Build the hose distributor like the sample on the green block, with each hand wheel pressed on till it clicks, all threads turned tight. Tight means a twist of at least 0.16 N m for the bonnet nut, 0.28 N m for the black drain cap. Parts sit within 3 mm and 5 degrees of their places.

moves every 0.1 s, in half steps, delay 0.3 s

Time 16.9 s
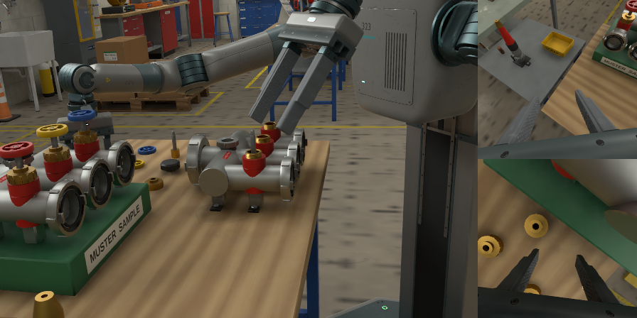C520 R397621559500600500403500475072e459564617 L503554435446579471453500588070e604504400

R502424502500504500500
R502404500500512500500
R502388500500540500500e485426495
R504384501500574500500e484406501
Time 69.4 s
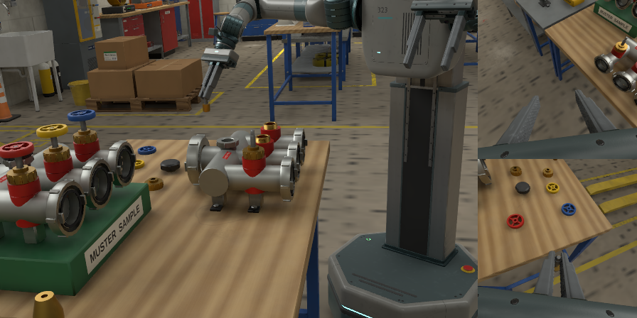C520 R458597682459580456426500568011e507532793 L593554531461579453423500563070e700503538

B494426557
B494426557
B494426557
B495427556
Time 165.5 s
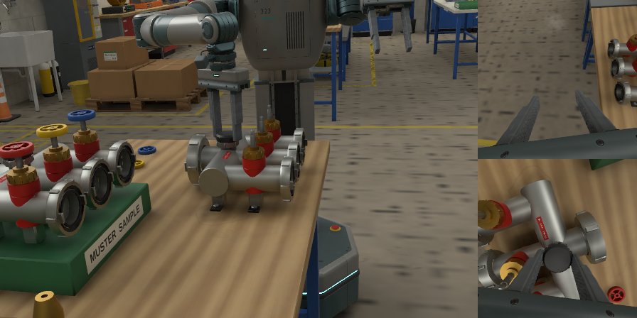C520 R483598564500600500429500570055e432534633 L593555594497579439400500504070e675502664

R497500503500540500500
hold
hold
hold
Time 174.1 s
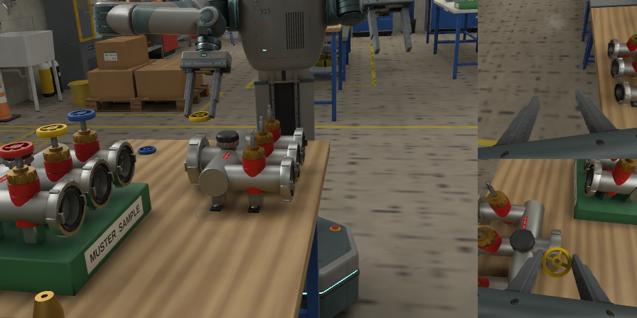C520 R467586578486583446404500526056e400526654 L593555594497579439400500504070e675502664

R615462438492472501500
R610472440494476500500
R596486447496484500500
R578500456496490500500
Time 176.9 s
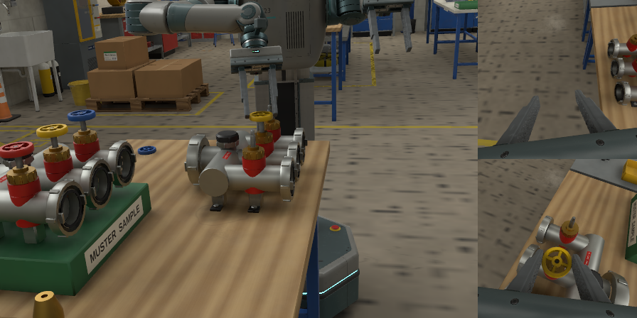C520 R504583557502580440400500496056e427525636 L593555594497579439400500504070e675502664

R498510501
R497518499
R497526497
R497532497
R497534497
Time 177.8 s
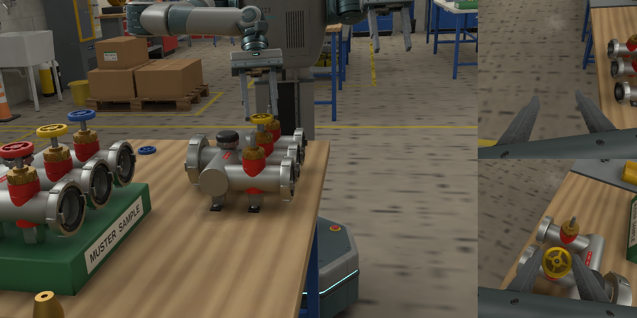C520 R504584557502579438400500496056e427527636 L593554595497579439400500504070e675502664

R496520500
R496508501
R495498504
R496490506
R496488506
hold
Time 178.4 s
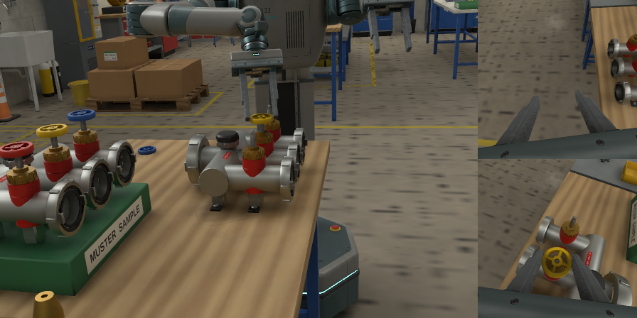C520 R504584557502579439400500496056e427527636 L593555594497579439400500504070e675502664

hold
hold
hold
hold
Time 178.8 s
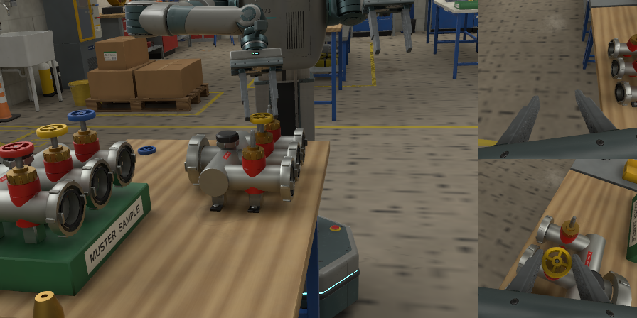C520 R504584556503580440400500496056e427526636 L593555594497579439400500504070e675502664

R497502503
R498506505
hold
R498504505501500502518
hold
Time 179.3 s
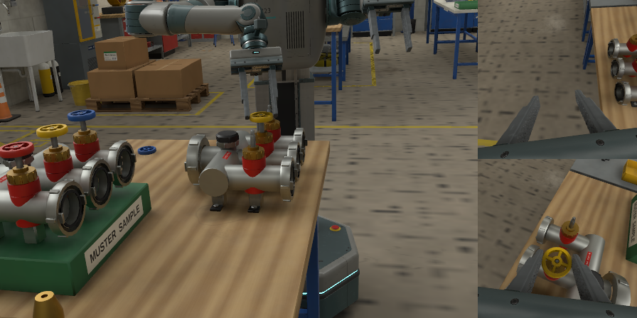C520 R504583557503579439400500496056e426526636 L593554594497579439400500504070e675502664

hold
R497498503502500499500
hold
hold
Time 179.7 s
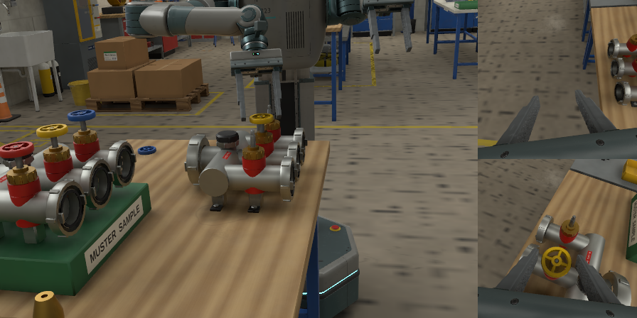C520 R504584557502579439400500496074e427526636 L593554594497579439400500504070e675502664

hold
R499480503
R497464503500500500508
R485454516
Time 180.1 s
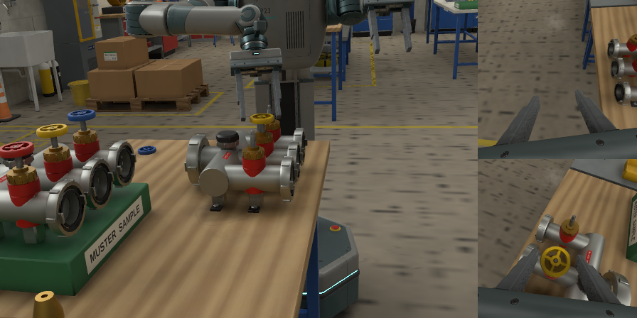C520 R504584557502580440400500496074e426526636 L593555594497579439400500504070e675502664

R467458532e468474518
R443474558500496500500e435482537
R420490577500494500500e408490556
R405510593500492500500
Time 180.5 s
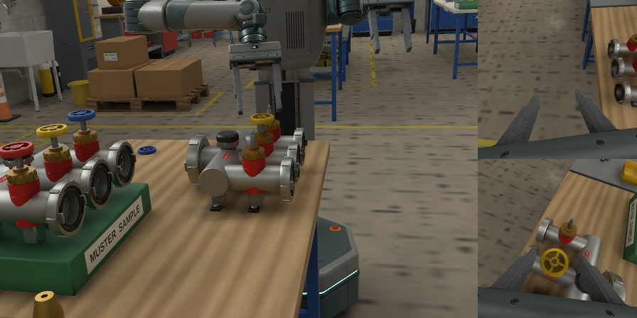C520 R503579558502580440400500496082e426524636 L593555594497579439400500504070e675502664

R400520597502490499500
R400530599502486499500
R400536599503486501500
R401540601503484501500e391526609
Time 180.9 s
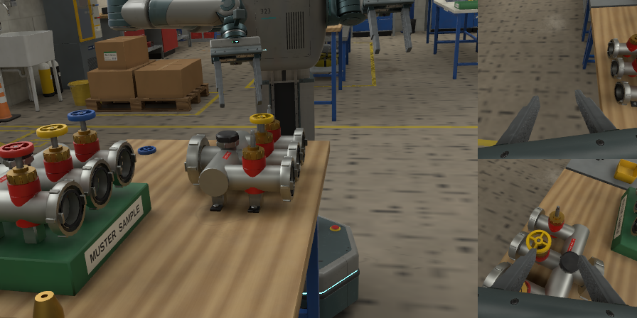C520 R490578570504580440400500493082e412522645 L593555594497579439400500504070e675502664

R403540600503484501500e402522614
R405542600502484499500
R404544598502486499500
R404548598502486499500
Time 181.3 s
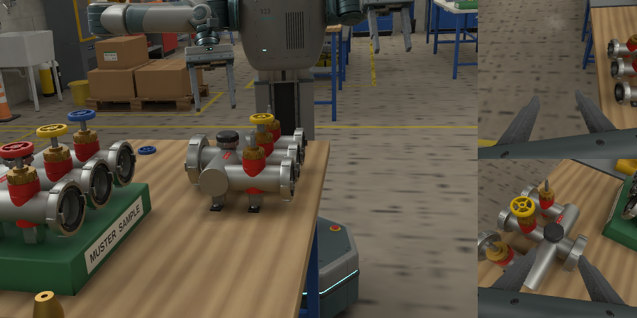C520 R474584586509580441401500485082e393526661 L593554594497579439400500504070e675502664

R405548595502484499500
R406548597502484499500
R407548594500484500500
R407550594500486500500
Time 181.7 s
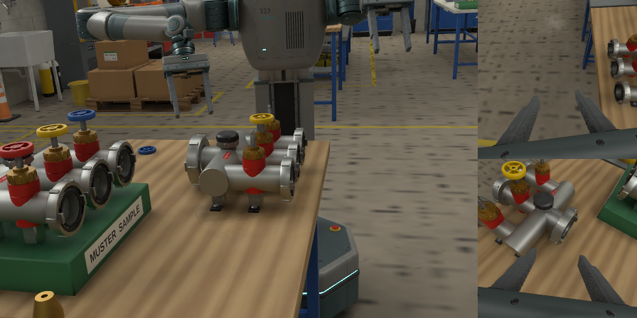C520 R458592602514580442403500476082e378531683 L593554594497579439400500504070e675502664

R407554594500486500500
R409554594500486500500
R409556594500486500500
R410558591498486501500
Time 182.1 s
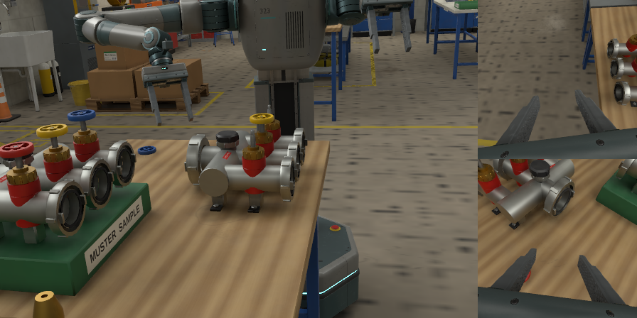C520 R442600618520580444405500467082e368535710 L593554594497579439400500504070e675502664

R413560588498488501500e508494629
R424558577e510496605 Le499504498
R438552564500496500500
R457542544
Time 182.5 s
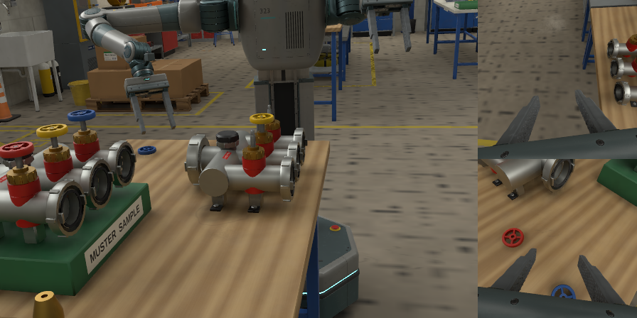C520 R427610633524580445408500460082e365535737 L593554594497579439400500504070e675502664

R474534529
R487522516
hold
hold
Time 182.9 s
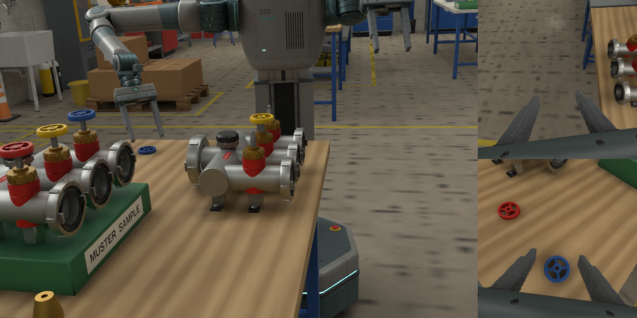C520 R416619643526580445410500457082e367534752 L593554594497579439400500504070e675502664

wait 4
R504498499
R506498498
hold
hold
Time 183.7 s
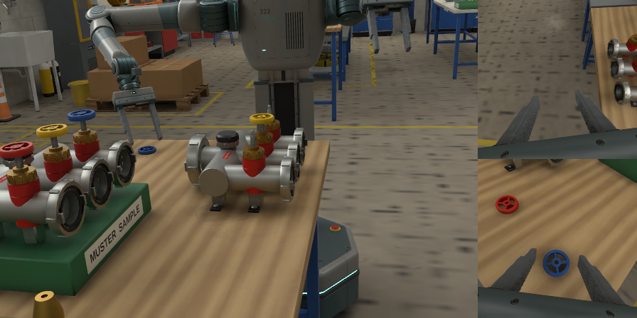C520 R415621644526580446410500457082e367534753 L593554594497579439400500504070e675502664

hold
hold
R500510500
R499524498500502500500
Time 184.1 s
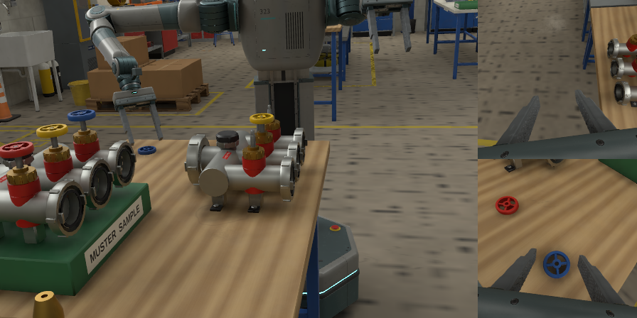C520 R416621644526580446410500457082e367534752 L593554594497579439400500504070e675502664

R497532499
R500530500
R499522503500502500500
R501514502
R501508502
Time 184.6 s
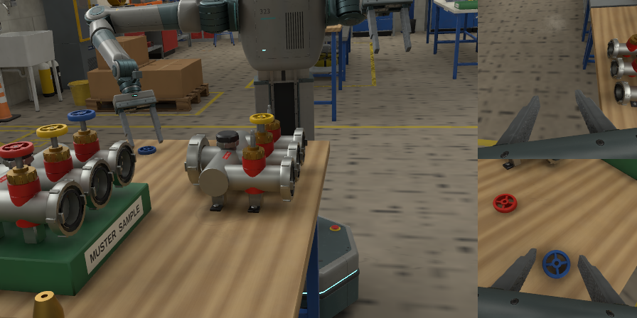C520 R416623643525580446409500458082e367534751 L593554594497579439400500504070e675502664

hold
hold
R503498501500500500460
R503498501500500500460
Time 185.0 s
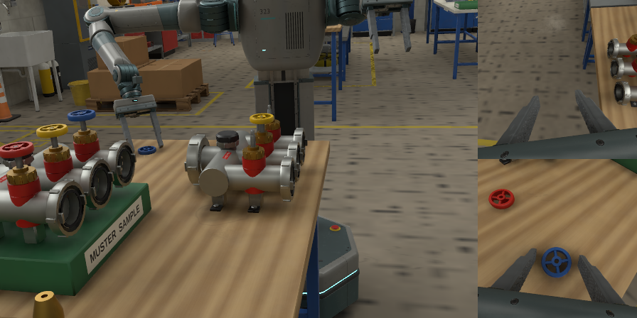C520 R415627643525580445409500459082e367535749 L593554594497579439400500504070e675502664

R503498501500500500460
R501498502498500501490
R501498502498500501490
R501498502500500500490
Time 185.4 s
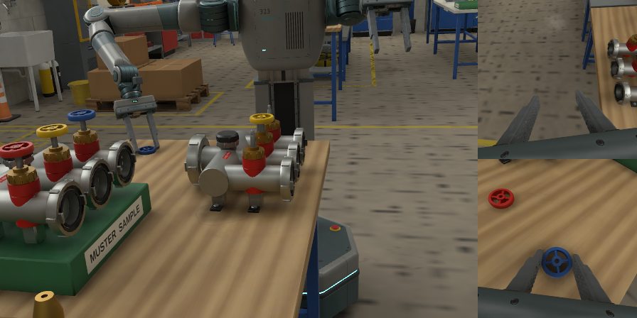C520 R415628643525580445409500459056e366535749 L593554594497579439400500504070e675502664

hold
hold
hold
hold
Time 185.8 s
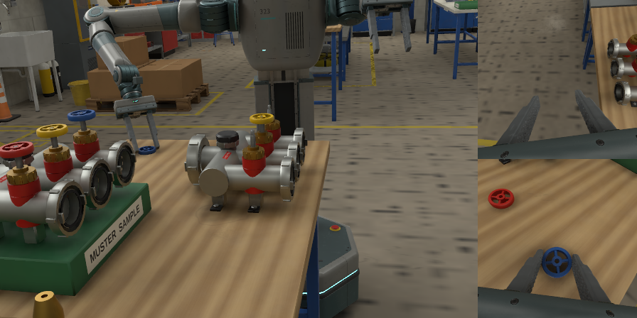C520 R415628643525580445409500459056e367535749 L593554594497579439400500504070e675502664

hold
R503482501
R507464497
R527446486500498500500
R550436473500496500500
R574430457501492502500
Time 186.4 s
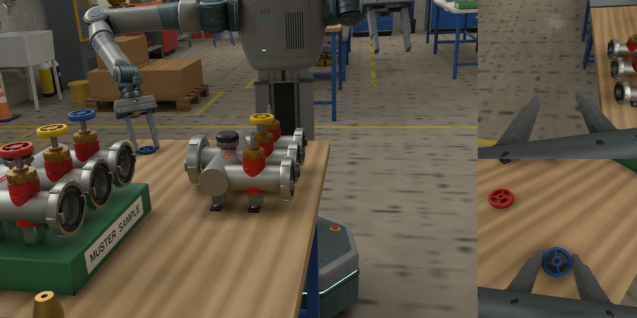C520 R415627643525580445409500459056e367535749 L593554594497579439400500504070e675502664

R593428446501486502500
R604426440501482502500
R609428438503478501500
R612430439503474501500e503496364
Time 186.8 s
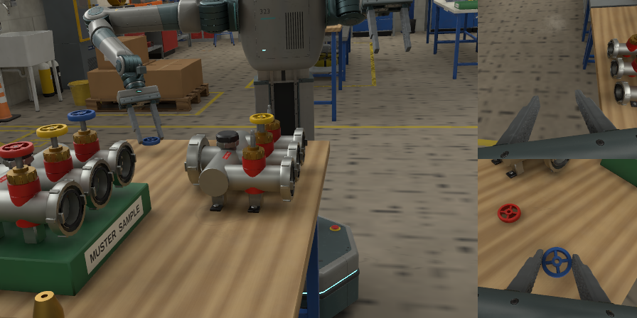C520 R422618640526580446410500457056e366535746 L593554594498579439400500504070e675502664

R612432439503474501500e510490362
R613434436501472502500e519482356
R614436438500474500500e528478357
R615438436500474500500e535474361
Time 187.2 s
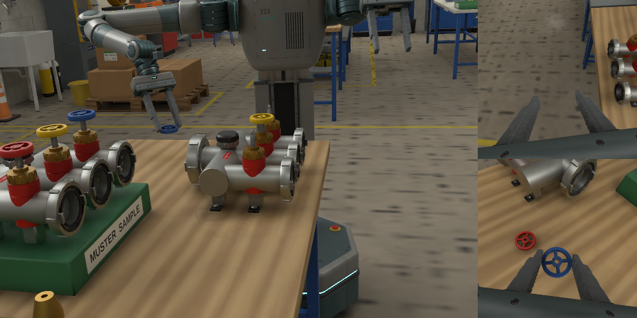C520 R439606629531581451415500447056e365536727 L593554594498579439400500504070e675502664

R613438436499474498500e543474364
R615440436499472498500e552470365
R615440436497472499500
R617442437497474499500
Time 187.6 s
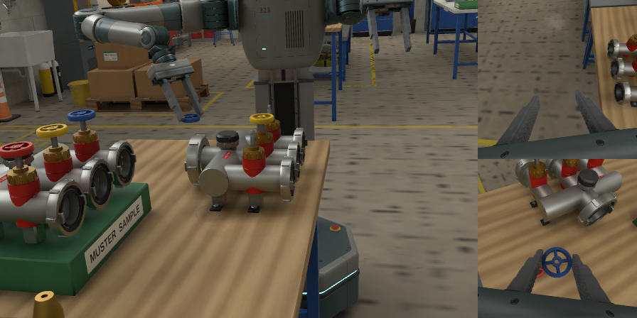C520 R458596618538582457424500434056e369532704 L593554594498579439400500504070e675502664

R617444437497474497500
R617446435497474497500
R617450435497476497500e583476390
R617456435497478497500e589478394
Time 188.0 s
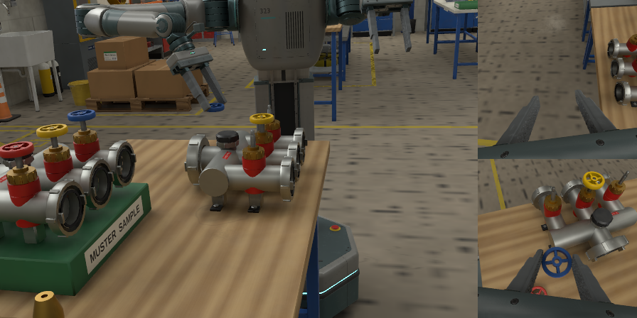C520 R477587607544582463436500423056e378527682 L593554594498579439400500504070e675502664

R613464436497482497500e591482402
R600478443497488497500e581492419
R582494452
R555510469497498499500
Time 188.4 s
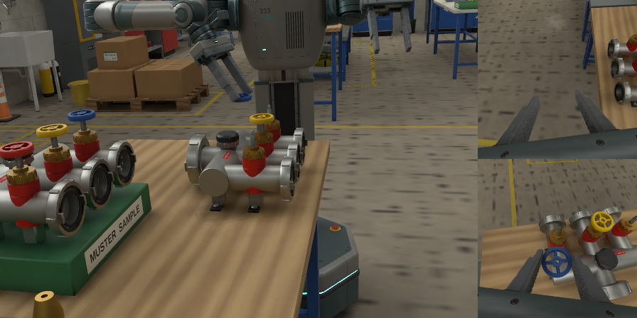C520 R496578596550581469448500415056e391523663 L593554594498579439400500504070e675502664

R530518482
R511516494
hold
R499502503
